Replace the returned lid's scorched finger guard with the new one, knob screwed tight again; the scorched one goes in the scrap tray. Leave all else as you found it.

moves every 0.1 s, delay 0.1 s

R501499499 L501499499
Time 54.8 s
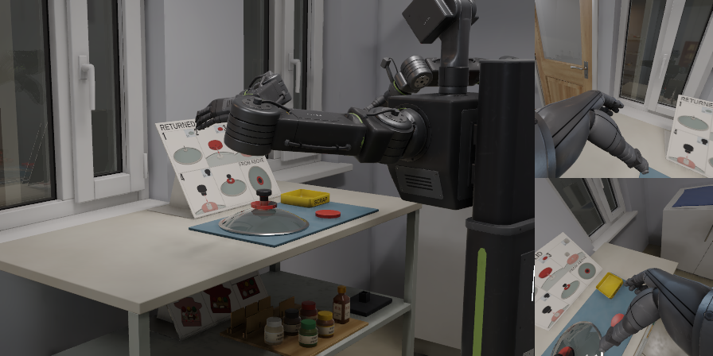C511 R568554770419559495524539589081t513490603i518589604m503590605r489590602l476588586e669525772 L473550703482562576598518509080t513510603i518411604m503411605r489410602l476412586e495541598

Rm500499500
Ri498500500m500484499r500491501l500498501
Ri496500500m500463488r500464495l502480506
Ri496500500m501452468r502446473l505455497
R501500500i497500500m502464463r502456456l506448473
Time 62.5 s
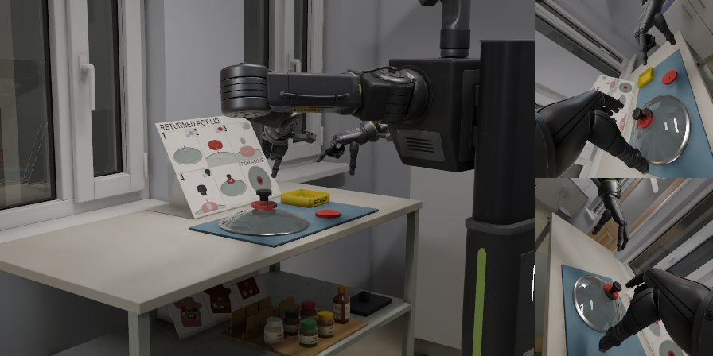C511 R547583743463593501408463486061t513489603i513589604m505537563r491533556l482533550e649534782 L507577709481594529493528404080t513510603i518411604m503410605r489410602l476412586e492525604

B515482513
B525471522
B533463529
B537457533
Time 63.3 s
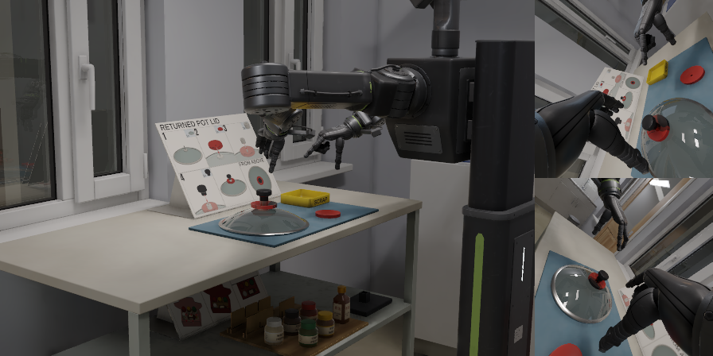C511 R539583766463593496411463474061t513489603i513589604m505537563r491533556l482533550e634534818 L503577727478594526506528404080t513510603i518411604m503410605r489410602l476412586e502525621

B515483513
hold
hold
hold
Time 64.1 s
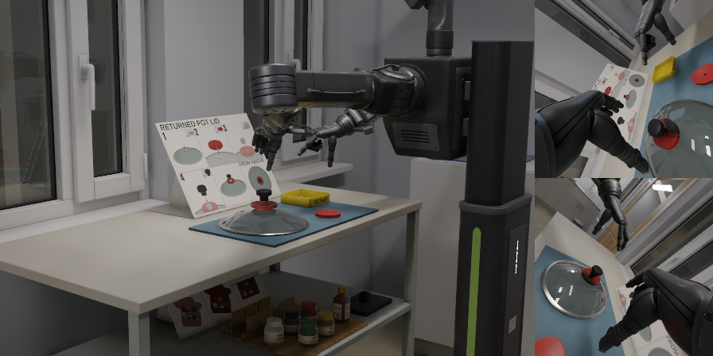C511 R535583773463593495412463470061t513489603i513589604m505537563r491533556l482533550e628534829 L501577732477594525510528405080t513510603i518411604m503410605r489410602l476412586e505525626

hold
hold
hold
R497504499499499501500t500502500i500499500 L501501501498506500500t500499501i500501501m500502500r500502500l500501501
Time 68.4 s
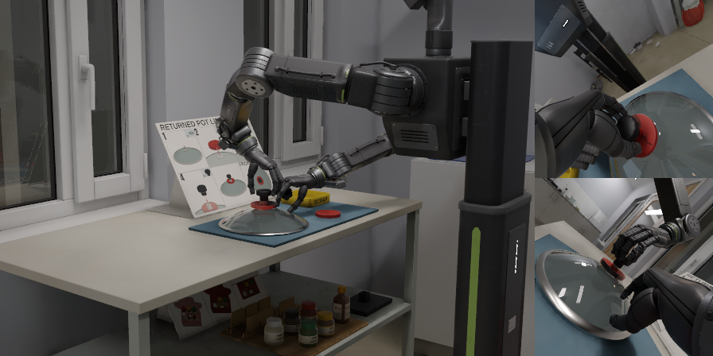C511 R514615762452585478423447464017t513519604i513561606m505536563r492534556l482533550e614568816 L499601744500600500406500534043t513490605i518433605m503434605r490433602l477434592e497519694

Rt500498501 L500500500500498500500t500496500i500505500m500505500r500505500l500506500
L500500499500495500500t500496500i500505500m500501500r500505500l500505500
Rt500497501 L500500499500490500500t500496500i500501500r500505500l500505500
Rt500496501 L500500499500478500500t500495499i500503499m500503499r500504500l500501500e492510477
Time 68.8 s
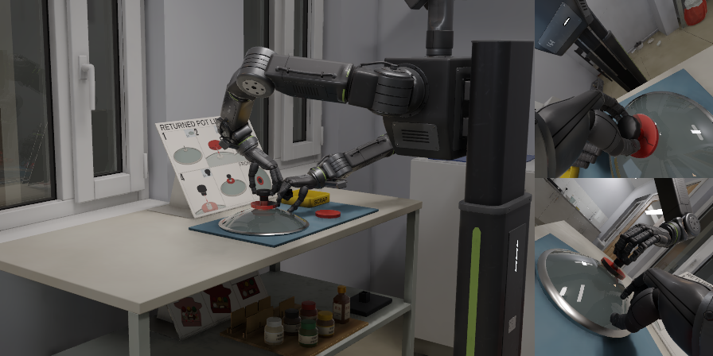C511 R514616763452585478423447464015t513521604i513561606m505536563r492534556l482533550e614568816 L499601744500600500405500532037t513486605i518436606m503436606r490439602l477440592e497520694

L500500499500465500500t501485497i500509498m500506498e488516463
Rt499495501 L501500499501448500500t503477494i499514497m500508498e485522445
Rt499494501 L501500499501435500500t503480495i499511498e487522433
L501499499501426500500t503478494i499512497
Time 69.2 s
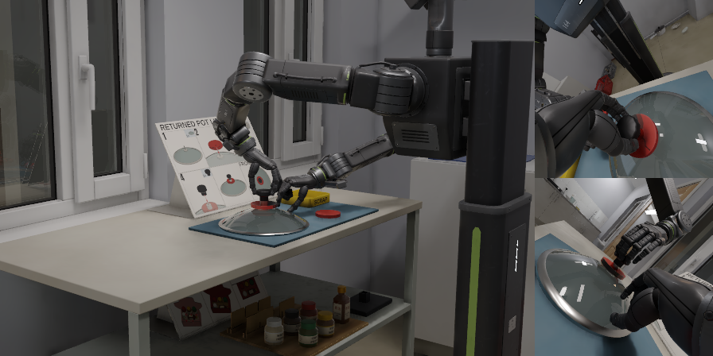C511 R514615763452585478423447464016t513520604i513561606m505536563r492534556l482533550e614567816 L499601744499600499400499501034t512484604i518437605m503437605r490442602l477441592e494523685

Rt499494501 L501499499501422500500t503476493i499514497m500508498
R500503499t499493501 L500499500502423500500t503475493e501492446
L501499501502426500500i499516497m501509498e504479462
L501499501503437499500
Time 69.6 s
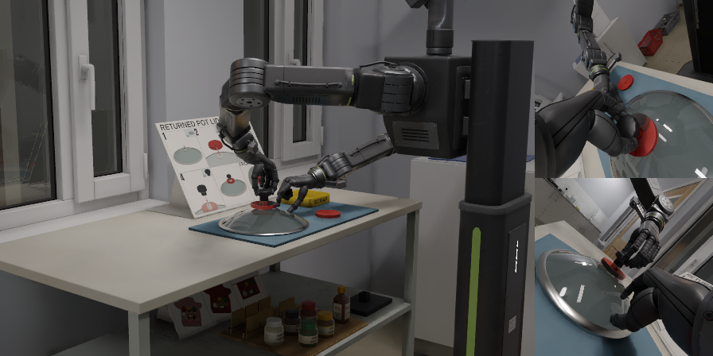C511 R514615762452585478423447464016t513520605i513561606m505536563r492534556l482533550e614567816 L499601744498600498429497430034t512483604i517436605m503437605r490442602l477441592e493524665

Rt500493500 L501499501503451499500
Rt500492500 L501499500503464499500e507457516
L502500500501471499500e505471514
L503500500501474499500
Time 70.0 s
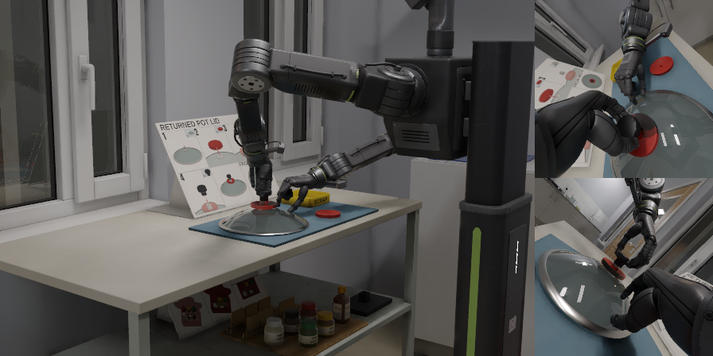C511 R514615762452585478423447464017t512519604i513561606m505536563r492534556l482533550e613567816 L499601744499600499482499402034t514483604i517437605m503437605r490443602l477441592e494513662

L502500501501474499500e497526482
Rt501492501 L501500500500464500500t502478494i500514497m500508498e495546473
L500500500500447501500t505475493i500515497
L498499501500432501500m501509498
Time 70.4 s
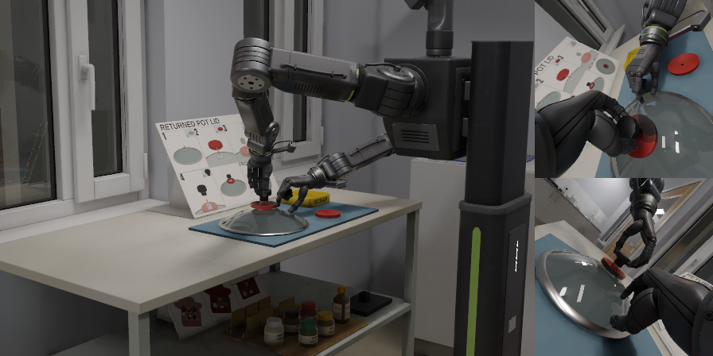C511 R514615762452585478423447464018t512518604i513561606m505536563r492534556l482533550e613567816 L500601744500600499510499401034t510484604i517437605m503437605r490442602l477441592e494516659

L498499501501423502500t507476493e495532527
L498499501502419502500i499515496e497514552
Rt501493502 L500500502502419502500e501486575
L500500501501419502500e513456596
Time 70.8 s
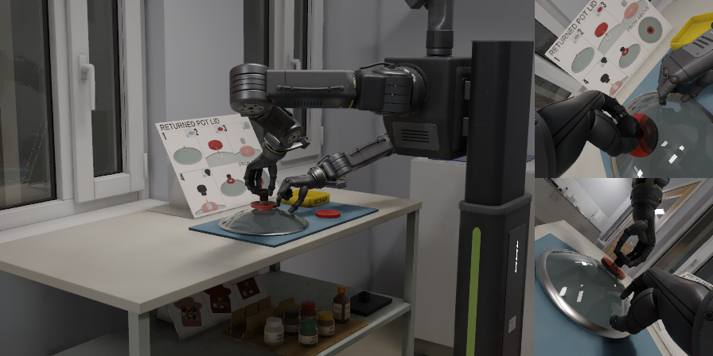C511 R514615762452585478423447464018t512518604i513561606m505536563r492534556l482533550e614567816 L500601744501600499575498434034t512484604i518437605m504437605r490443602l477441592e493528663

L499499500499419502500e525442601
Rt502494501 L498499499498419502500e536444597
L497499499498418502500e539459582
L498498499498425502500e535476564
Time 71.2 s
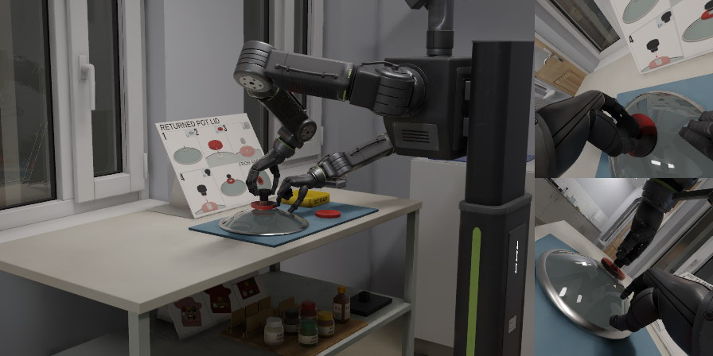C511 R514615762452585478423447464018t512518605i513561606m505536563r492534556l482533550e613567816 L499601744502600501599498513034t511483604i518437605m503436605r490443602l477441592e497514690

L499498499499436502500e528487546
L499499499499455501500e519494530
Rt502493500 L500499500499473501500t506475493
hold
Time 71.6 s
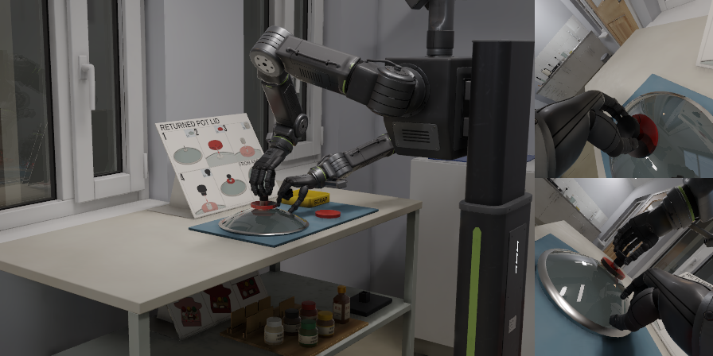C511 R514615763452585478423447464018t512518605i513561606m505536563r492534556l482533550e614567816 L499601744500600500566500575034t512484604i518437605m503437605r490443602l477441592e506507707

L500499499
Rt502494500
hold
Lt506476493i499514497
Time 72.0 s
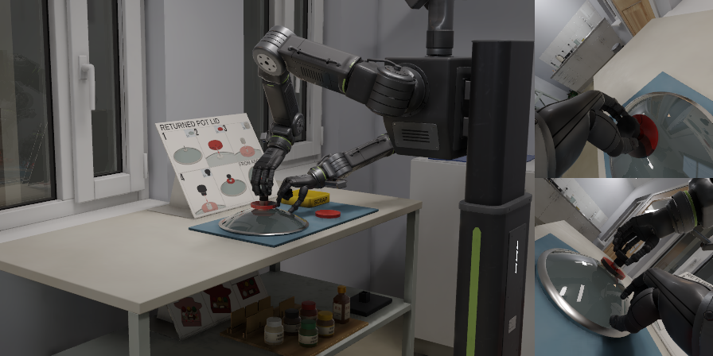C511 R514616763452585478423447464019t512517604i513561606m505536563r492534556l482533550e614567816 L499601744499600500558501582034t512484604i518437605m503437606r490443602l477441592e508507709

L500499499500500499500t503488498i499507499m500504499
Rt502495501 Lt499500500i501500500m500499500
L500500499500502499500t500501500i500499500r500499500l500499500
L500500499500504500500t500501500i500498500m500498500r500498500l500498500
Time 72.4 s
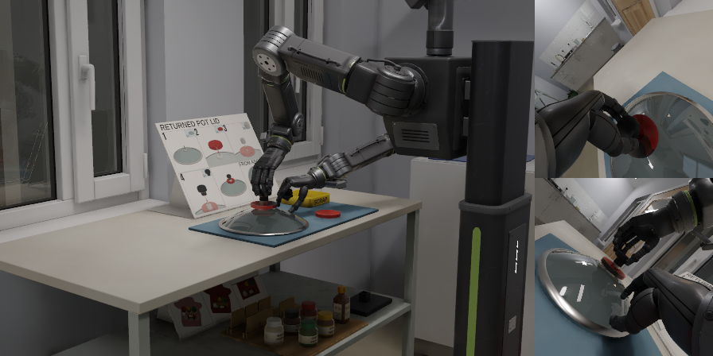C511 R514616763452585478423447464019t512517604i513561606m505536563r492534556l482533550e614567816 L499600744499600500558500582035t512484604i518437605m503436606r490443602l477441592e507507709

L500500499500513500500t501502500i500498500m500498500r500497500l500497500
L500500499499525500500t501503500i500497500m500497500r500496500l500496500
L500500499499542500500t501508500i500494500m500494500r500489500l500491500
L501500499499558500500t500505500i500496500m500496500e493488480
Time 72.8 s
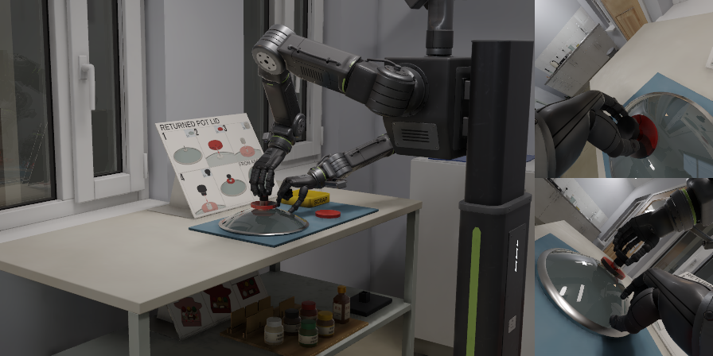C511 R514616763452585478423447464019t513517604i513561606m505536563r492534556l482533550e614567816 L499601744499600500566500575040t512487604i518434605m503434606r490440602l477438592e507506708

Rt502496501 L502500499500571499500t500503500i500498500l501495500e486489467
L503500499500578499500l500496500e473504446
L504500499500581499500t500499500m500501500e464521425
L504499499501581499500e462539407
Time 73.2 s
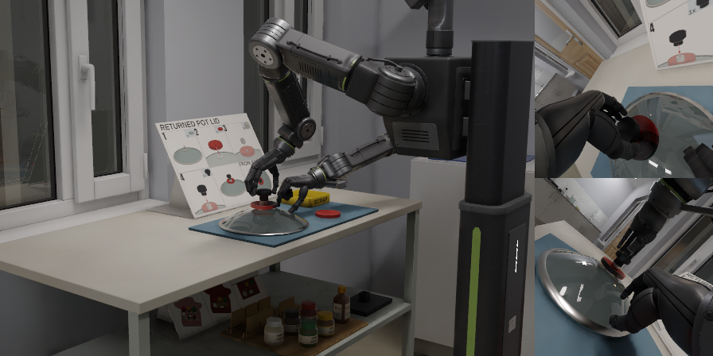C511 R514616763452585478423447464018t513518604i513561606m505536563r492534556l482533550e614567816 L499601744500600499599500517049t513492604i518430605m503430606r490430602l477430592e504503700

L503499498501581500500e469549398
L501499497502581500500e481552400
L499499496502580501500e492543413
L498499496502577500500e500519444
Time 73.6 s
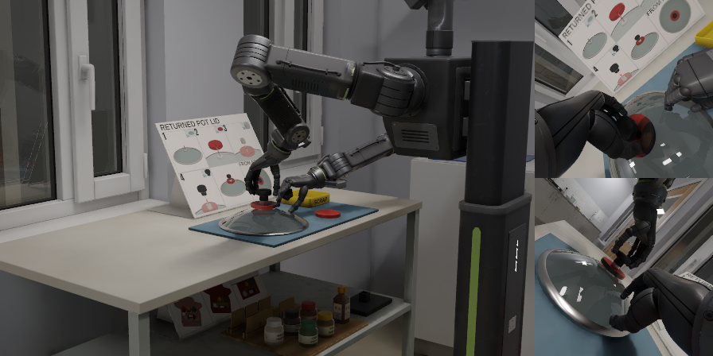C511 R514616763452585478423447464018t513518604i513561606m505536563r492534556l482533550e614567816 L501601745502600498576497435048t513491604i518430605m503431606r490430602l477428592e494515672

Rt502496501 L498498497503570500500e504485481
L497497499504557500500e505470506
L495496502505544500500e502481509
L495496503504536500500e499508497
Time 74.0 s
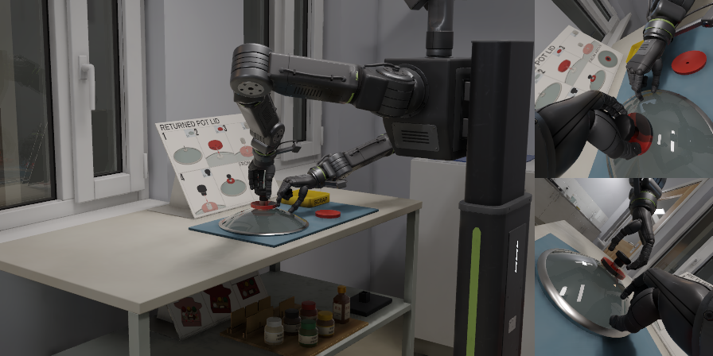C511 R514615763452585478423447464019t512517605i513561606m505536563r492534556l482533550e614567816 L501602743501600496508496400048t513491604i518430605m503430606r490430602l477428592e494516660

Rt502496501 L496497502503533500500e496534489
L498498500501538500500e496545487
L499499498501552499500
L499500498501566499500
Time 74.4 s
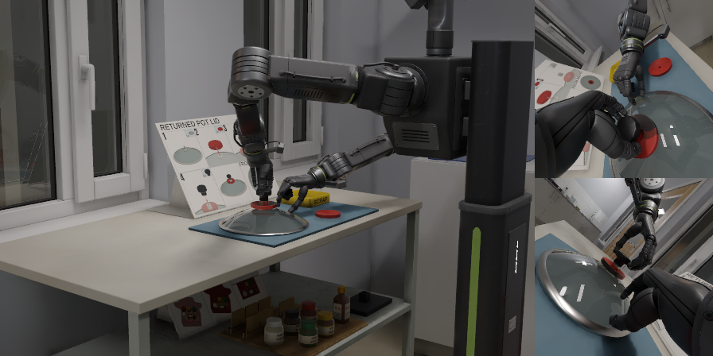C511 R514615763452585478423447464018t513518605i513561606m505536563r492534556l482533550e614567816 L500601744499600498471498404048t513491604i518430605m503431606r490430602l477428592e494521658

Rt502497500 L500499499501576498500e497530541
L501498500501581498500e499518558
L501498500501582498500e502502570
Re499505498 L502498500500578498500e508482577
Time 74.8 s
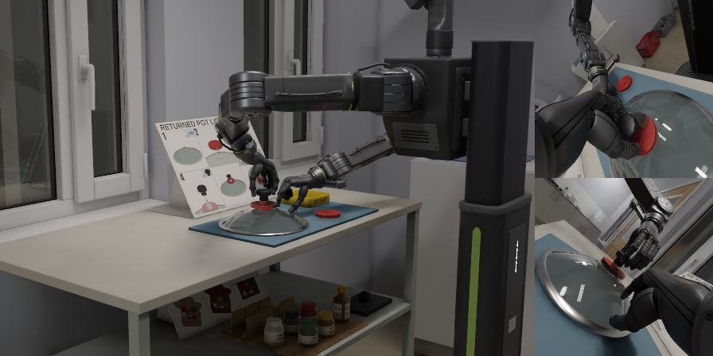C511 R514615763452585478423447464018t512518605i513561606m505536563r492534556l482533550e614567816 L499601743498600499414498449048t513491604i518430605m503431606r490430602l477428592e492532667

L501498501500567499500e515462578
L499497500499551500500e518458569
L497497500499531501500
Le511480527
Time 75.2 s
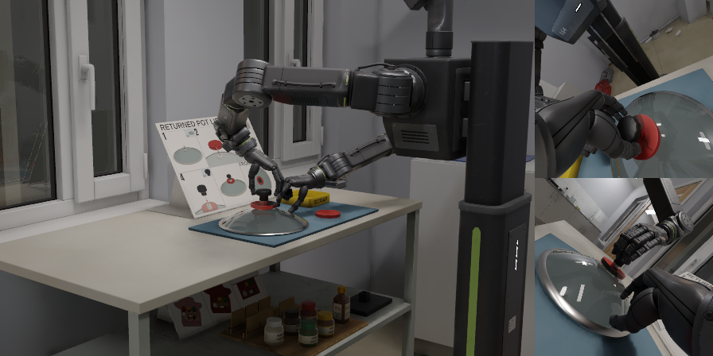C511 R514616763452585478423447464018t513518604i513561606m505536563r492534556l482533550e613567816 L500601744501600501402501521048t513491604i518430605m503431606r490430602l477428592e495524688

L497499498
hold
hold
hold
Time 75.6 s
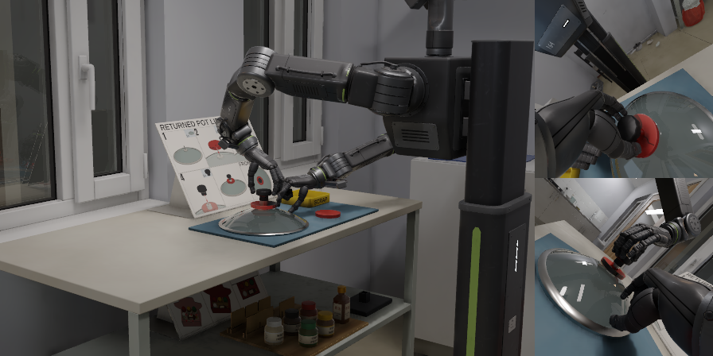C511 R514616763452585478423447464018t513518604i513561606m505536563r492534556l482533550e614567816 L499601744500600500406500534048t513491604i518430605m503431606r490430602l477428592e498519695

hold
hold
hold
L500500499
hold
L500500498
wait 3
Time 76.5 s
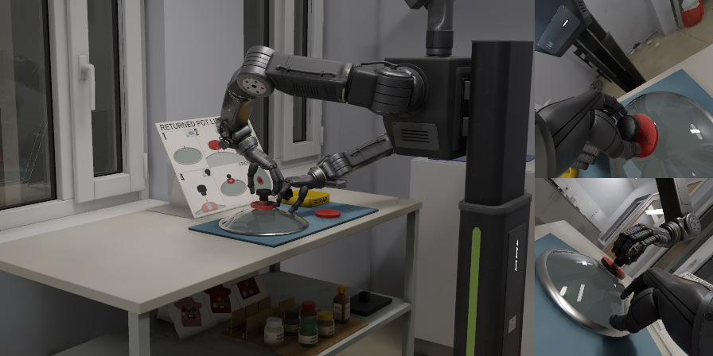C511 R514616763452585478423447464018t513518604i513561606m505536563r492534556l482533550e614567816 L499601743500600500406500534048t513491604i518430605m503431606r490430602l477428592e498519695

Rt502497501 Lt500498500i500502500m500502499r500502500l500502500
Lt500495500i500505500m500506499r500505500l500505500
Lt500495500i500505500
L500499499500499500500t500495500i500505500m500505500r500505500l500505500
L500500499500495500500t500496500i500505500m500502500r500505500l500505500
Rt502497500 L500500499500490500500t500496500i500505500m500499500r500505500l500505500e496506490
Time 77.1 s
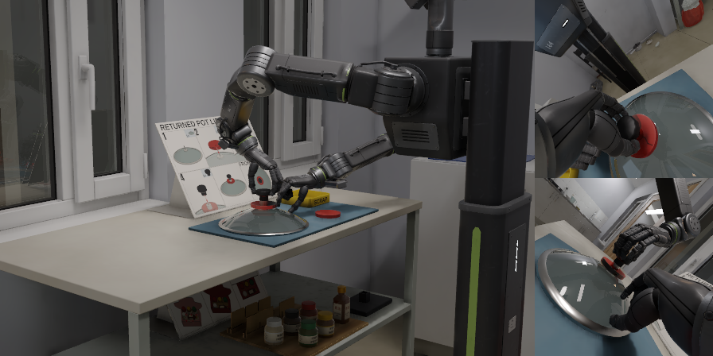C511 R514616763452585478423447464018t513518605i513561606m505536563r492534556l482533550e614567816 L499601743500600499406500534038t513486604i518435605m503435605r490435602l477433592e498519695

L500500499500478500500t500497500i500502500m500501500r500505500l500505500e492510477
L500500499501465500500t501490498i500505499m500504499e487517462
L501500499501448500500t502487497i499507498e485521446
L500500499501435500500t502485497i499508498e487521433
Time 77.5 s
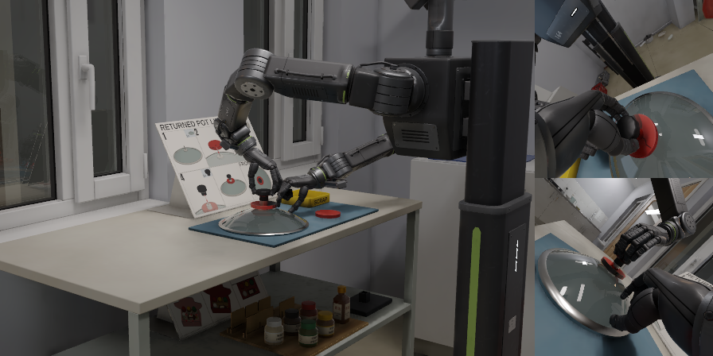C511 R514616763452585478423447464018t513518604i513561606m505536563r492534556l482533550e614567816 L499601743499600499401500516036t512485605i518437605m503436605r490441602l477439592e496521689

L501500499501426500500t502484496i499509498m501504499e492515426
L500499499501422500500t502483496i499510498m501505499
Rt502497501 L500499500501423500500
L500499501502426500500i499511498m500506499e504477462
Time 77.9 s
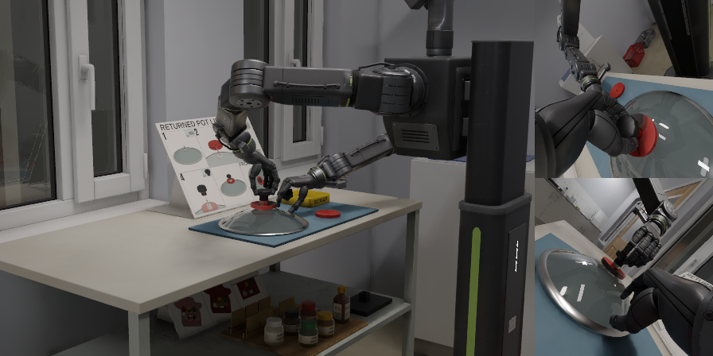C511 R514616763452585478423447464018t512518604i513561606m505536563r492534556l482533550e614567816 L499601743498600498416498447034t512483604i518436605m503435605r490441602l477440592e492525669

L501499501503437499500i499512498
L501499501503451499500
L501499500503464499500e507457516
L502499500501471499500e505471513
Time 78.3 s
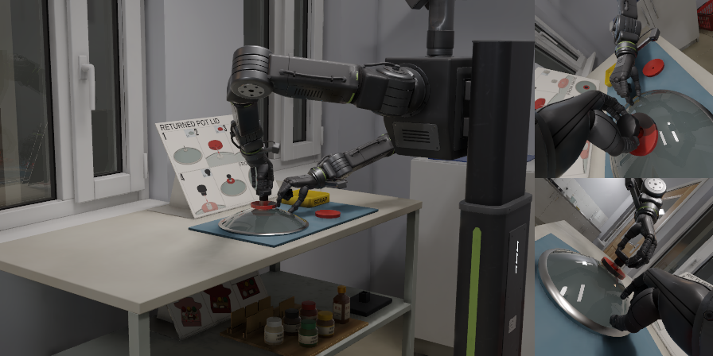C511 R514616763452585478423447464018t512518604i513561606m505536563r492534556l482533550e614567816 L499601744499600498472498404034t515483604i518436605m503436605r490441602l477440592e494517660

L502499500501474499500
L502500500500475500500t499485497i499511498e497523482
L501500500500466500500t499490498i499508499m501503499e495546473
L499500500500449501500t501488498m501504499
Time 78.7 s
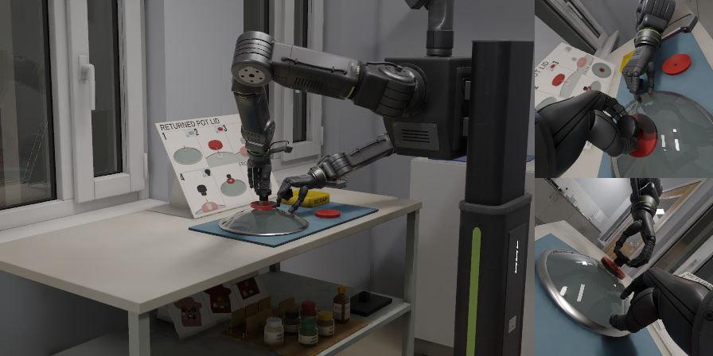C511 R514616763452585478423447464018t513518605i513561606m505536563r492534556l482533550e613567816 L500601744500600499501499400034t512483604i518437605m503436605r490441602l477440592e495512661

L497499501501433501500t504486497i500508499m501505499
L496499501502423502500t506484497i500510499m500506499e496536523
L497499501502419502500i499511498m500507499e495519548
L499499501501419502500t503482496i499513498m500508499e500488573
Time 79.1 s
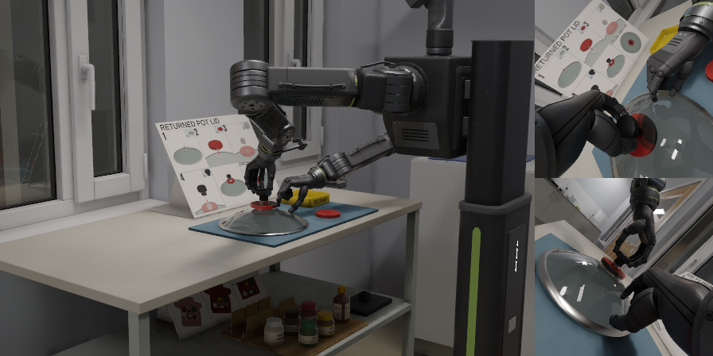C511 R514616763452585478423447464018t513518605i513561606m505536563r492534556l482533550e614567816 L500601744501600498557497418035t512483604i518436605m503436605r490441602l477440592e493527658

L500500501500419502500t501481496i499512498m500506499r500502500l500502500e510457594
L499499500499419502500e524440603
L497499499498418503500e534443598
Rt503498501 L497499498498418503500t505482496m501508499e540456586
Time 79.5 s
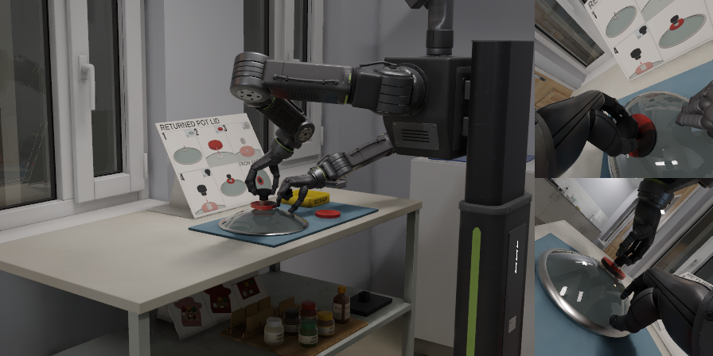C511 R514615763452585478423447464018t512518605i513561606m505536563r492534556l482533550e613567816 L500601745503600501599497489034t511483604i518437605m503436605r490443602l477441592e494519682

L497498498498424503500e536472566
L498498498498435502500e529485548
Rt502497500 L499499499499452501500e520493531
Rt502496500
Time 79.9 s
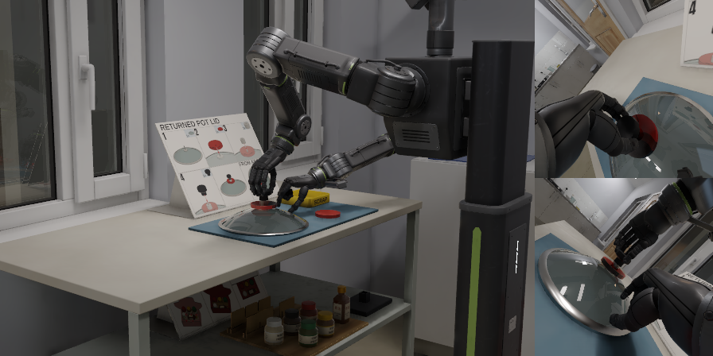C511 R514616763452585478423447464017t513519605i513561606m505536563r492534556l482533550e614567816 L499600744500600500576500565034t512484604i518438605m503437606r490443602l477441592e505508704

L500499499500486500500
Lt505480495
hold
hold
